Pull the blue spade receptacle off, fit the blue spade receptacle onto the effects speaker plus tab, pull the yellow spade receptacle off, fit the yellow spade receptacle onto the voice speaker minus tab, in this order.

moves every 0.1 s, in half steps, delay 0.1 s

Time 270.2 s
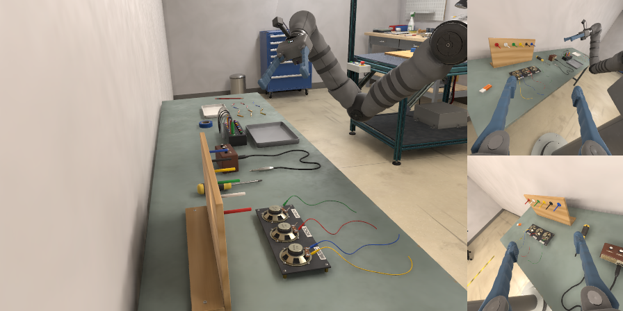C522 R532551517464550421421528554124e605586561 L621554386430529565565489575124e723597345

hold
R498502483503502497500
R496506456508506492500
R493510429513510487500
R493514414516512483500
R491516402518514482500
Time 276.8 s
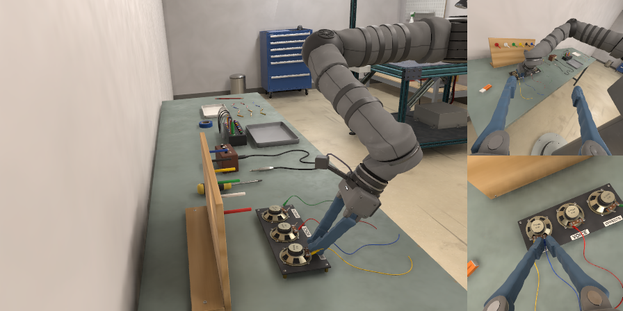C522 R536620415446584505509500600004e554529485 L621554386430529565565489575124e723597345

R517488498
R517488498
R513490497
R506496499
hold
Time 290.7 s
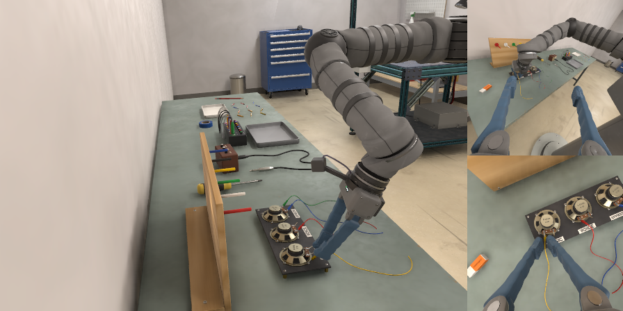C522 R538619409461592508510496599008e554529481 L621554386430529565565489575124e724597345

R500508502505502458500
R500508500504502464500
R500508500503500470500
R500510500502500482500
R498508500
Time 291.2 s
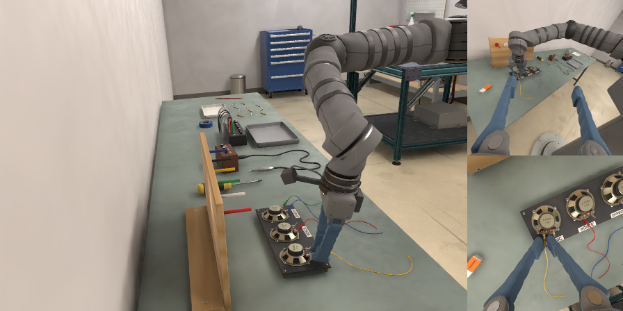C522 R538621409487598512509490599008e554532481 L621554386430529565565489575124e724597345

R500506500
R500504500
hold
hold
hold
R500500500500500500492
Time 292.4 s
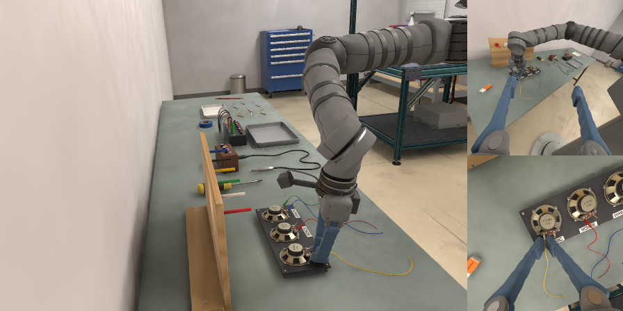C522 R538622409487598512509489599002e554532481 L621554386430529565565489575124e724597345

hold
R506492499
R511482496
R515464495494496499500
R515448497491492496500
R513432517487490493500
R509426541487490493500
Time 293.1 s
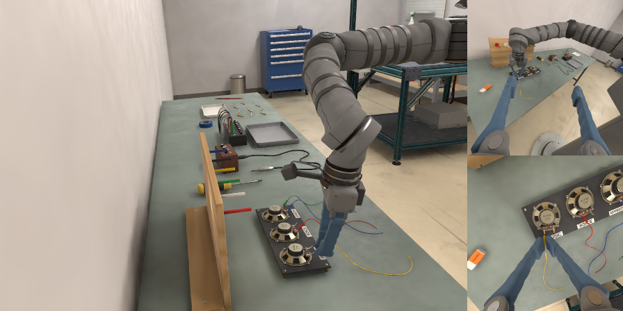C522 R541615409488599507506493600002e553528486 L621554386430529565565489575124e724597345

R500438572487490493500
R495462595487488493500
R488488608487488493500
R486504608487490495500
R486524591487490495500
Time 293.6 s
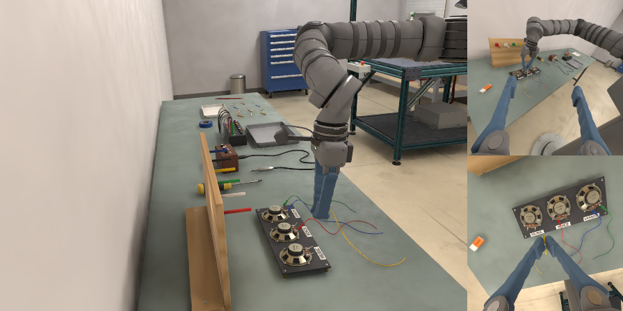C522 R540605427492600496497504600002e553526515 L621554386430529565565489575124e724597345

R487540567487490495500
R489548539
R490544516497496497500
R491530502
R492518498
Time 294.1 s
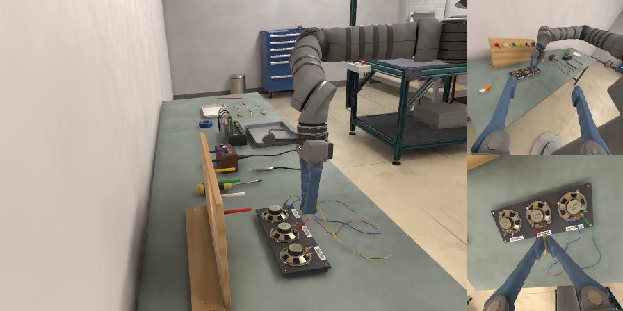C522 R537614438496599489491511599002e555531526 L621554386430529565565489575124e724597345

R494508499
hold
hold
hold
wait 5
R498506500501502504500
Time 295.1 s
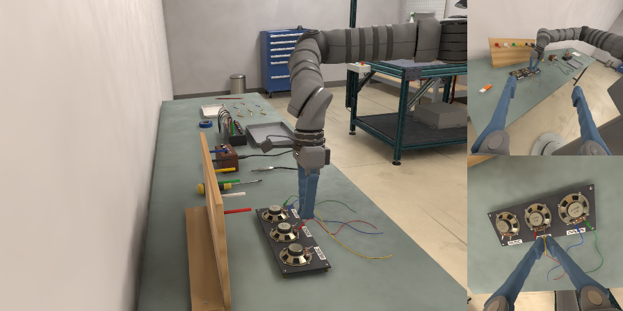C522 R536615438496599488491511599002e555531526 L621554386430529565565489575124e723597345

R496510499503502507500
R496512499503502507500
R494508501
R496506501
R496506501
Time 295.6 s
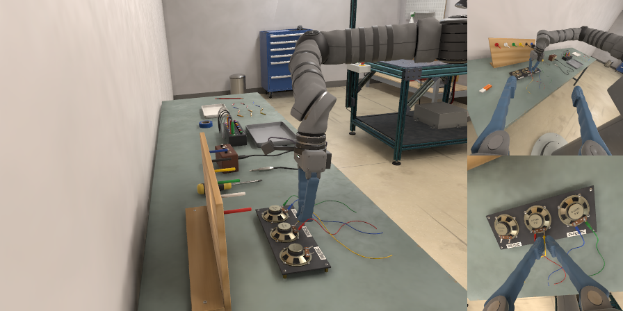C522 R535617438492599490492510599002e555532525 L621554386430529565565489575124e724597345

R496506499
R496508499
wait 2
R496510499
R494514499
R492516498
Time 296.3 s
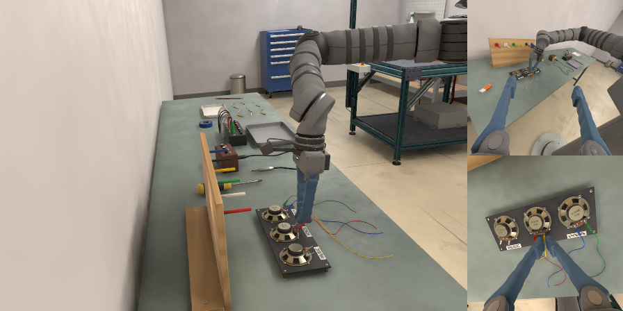C522 R535618438492599490492510599002e555532524 L621554386430529565565489575124e724597345

R490518498
R490518498
R492516498
hold
R492516498
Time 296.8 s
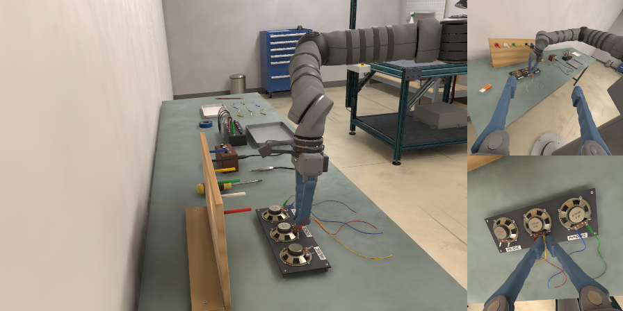C522 R534619438492599490492510599002e555533524 L622554386430529565565489575124e724597345

hold
hold
R496510499
R498504500
R500500500
R502498500
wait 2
R502498500500500500510
R502498500500500500503
R502496500
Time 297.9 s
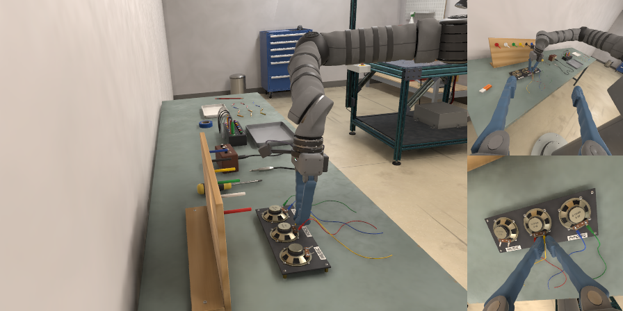C522 R534619438492599490492510599002e555533524 L621554386430529565565489575124e724597345

R502490502
R503482503
R504468501
R503456505
R503446507e502470511
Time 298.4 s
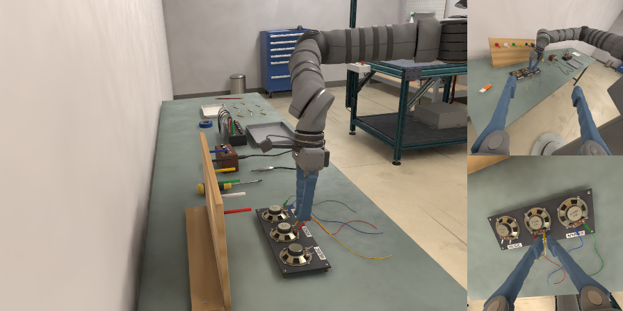C522 R535614439492599490492510599008e555531526 L621554386430529565565489575124e724597345

R505442507
R505442505
R505440507500500498537
R505440505
R505440505
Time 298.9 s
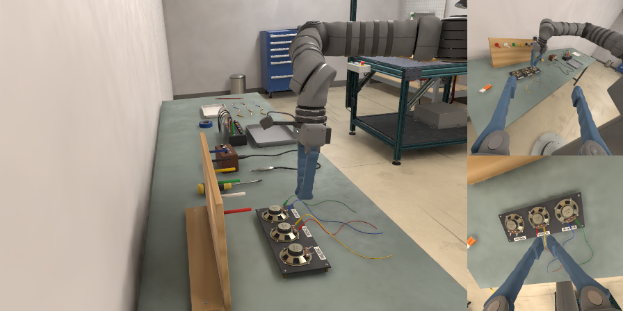C522 R536599440492599489492510599008e556524529 L621554386430529565565489575124e724597345

R505450505
R503460505
R502478502
R500490500
hold
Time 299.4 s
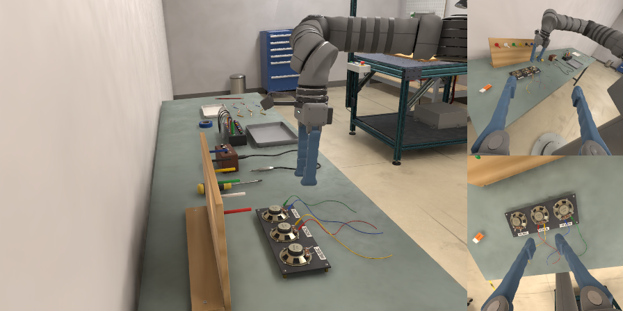C522 R536592441492599490492510599045e557521530 L621554386430529565565489575124e724597345

hold
R500500500
hold
hold
hold
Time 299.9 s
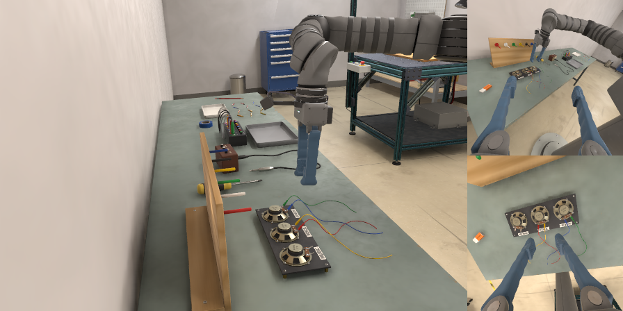C522 R536592441492599490492510599045e557521530 L621554386430529565565489575124e724597345

hold
hold
hold
hold
hold
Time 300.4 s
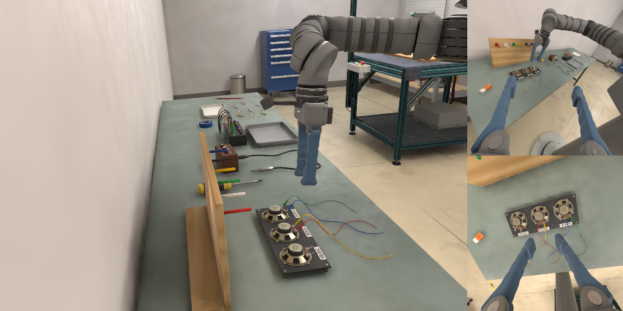C522 R536592441492599490492510599045e557521530 L621554386430529565565489575124e724597345

done
